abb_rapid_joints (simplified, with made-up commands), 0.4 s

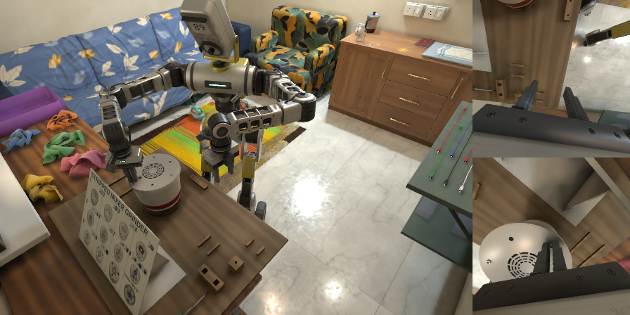R joints 91 34 -84 73 -91 96 -162, 542 -210 217, 0 0 -100, 36 -93 0, 7. L joints 102 30 -95 88 -80 92 113, 480 120 244, 0 0 -100, -82 58 0, 51. Torso joints 396. Base. Camera 1122 347 927, -72 -20 -67, -24 97 -3
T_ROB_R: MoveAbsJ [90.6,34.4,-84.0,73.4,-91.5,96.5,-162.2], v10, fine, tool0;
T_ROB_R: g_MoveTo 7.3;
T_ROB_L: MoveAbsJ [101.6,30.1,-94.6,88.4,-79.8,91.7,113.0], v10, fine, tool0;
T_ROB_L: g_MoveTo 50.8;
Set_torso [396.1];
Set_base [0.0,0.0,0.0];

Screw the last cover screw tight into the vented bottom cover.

T_ROB_R: MoveAbsJ [90.6,34.4,-84.7,73.4,-91.2,95.9,-147.0], v10, fine, tool0;
T_ROB_R: g_MoveTo 0.0;
T_ROB_L: MoveAbsJ [101.3,30.1,-94.8,88.6,-80.1,91.3,113.1], v10, fine, tool0;
Set_torso [399.6];
Set_base [0.0,0.1,0.0];
